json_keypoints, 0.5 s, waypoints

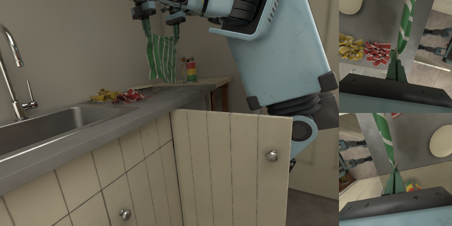R 479 -139 1216, -1 6 -100, 100 -2 -1, 3. L 484 120 1216, -1 -10 -100, -100 3 1, 2. Base. Camera -90 838 1064, 56 -79 -26, -83 -55 -12
{"right": {"points": [479.9, -146.6, 1335.6, 467.8, -138.7, 1215.9, 490.4, -139.2, 1215.8]}, "left": {"points": [485.5, 131.5, 1335.2, 473.1, 120.0, 1215.9, 495.5, 119.4, 1215.7]}, "base": [0.0, 0.0, 0.000]}

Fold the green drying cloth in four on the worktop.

{"right": {"points": [480.0, -147.6, 1335.6, 469.2, -140.9, 1215.9, 489.2, -141.3, 1215.7]}, "left": {"points": [485.8, 132.9, 1335.3, 474.6, 122.4, 1215.9, 494.6, 121.8, 1215.8]}, "base": [-0.1, 0.0, 0.000]}
